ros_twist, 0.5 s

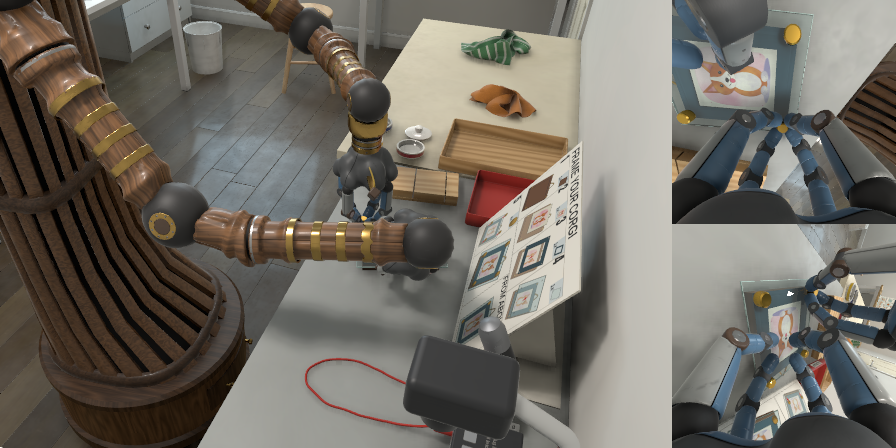R 747 -137 55, -15 73 -67, 59 61 53, 29, tips 0 -24 179, 24 0 179, 0 24 179, -24 0 178. L 652 -50 43, 1 1 -100, -46 -89 -1, 13, tips 0 14 179, 16 -1 179, -1 -18 178, -15 0 179. Base. Camera 772 -1023 822, -14 76 -63, 98 20 2

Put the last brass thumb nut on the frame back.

right_twist: {linear: {x: 0.000, y: 0.000, z: 0.000}, angular: {x: 0.00, y: 0.00, z: 0.00}}
right_gripper: {position: 0.028}
right_thumb: {thumb_x: 0.000, thumb_y: 0.000, thumb_z: 0.000}
right_index: {index_x: 0.000, index_y: 0.000, index_z: 0.000}
right_middle: {middle_x: 0.000, middle_y: 0.000, middle_z: 0.000}
right_ring: {ring_x: 0.000, ring_y: 0.000, ring_z: 0.000}
left_twist: {linear: {x: -0.001, y: 0.005, z: 0.001}, angular: {x: 0.02, y: 0.01, z: -1.93}}
left_gripper: {position: 0.000}
left_thumb: {thumb_x: 0.000, thumb_y: 0.000, thumb_z: 0.000}
left_index: {index_x: 0.000, index_y: 0.002, index_z: 0.001}
left_middle: {middle_x: 0.000, middle_y: 0.000, middle_z: 0.000}
left_ring: {ring_x: 0.000, ring_y: 0.000, ring_z: 0.000}
cmd_vel: {linear: {x: 0.000, y: 0.000}, angular: {z: 0.000}}
